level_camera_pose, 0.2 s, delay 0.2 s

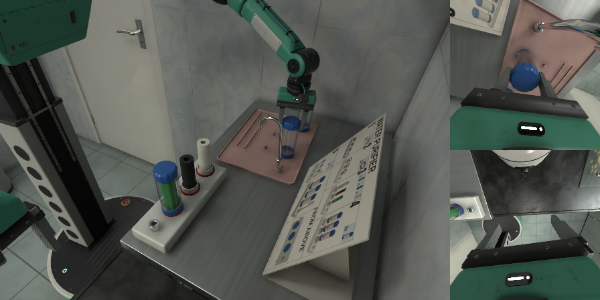R -289 364 172, 0 100 0, -38 0 -93, 110. L 216 495 745, -1 100 0, -97 -1 25, 58. Base. Camera 1429, 0 63 78, 100 1 0
R428591293500600500462500407110 L554624436499600500403499525058 B500500500

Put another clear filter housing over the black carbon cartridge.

L548610436499600500401499510048
